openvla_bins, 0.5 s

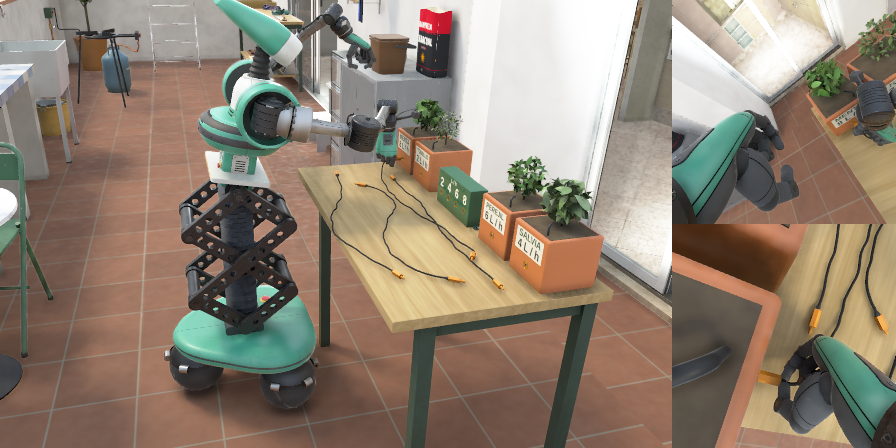R 205 -238 2248, 5 44 89, -2 90 -44, 0, tips 17 37 106, 19 53 108, 6 45 63, -10 43 56, -22 41 51. L 91 -570 2210, -1 91 42, -97 10 -24, 12, tips 17 -28 107, 18 -66 108, 6 -44 74, -10 -40 67, -22 -39 60. Base. Camera 758, 1 -91 -42

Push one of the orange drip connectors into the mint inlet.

130 128 129 128 128 128 0 129 133 124 129 123 124 128 128 128 128 128 128 128 128 128 128 128 128 128 128 128 32 128 128 128 128 128 128 128 128 128 128 128 128 128 128 128 128 128 128
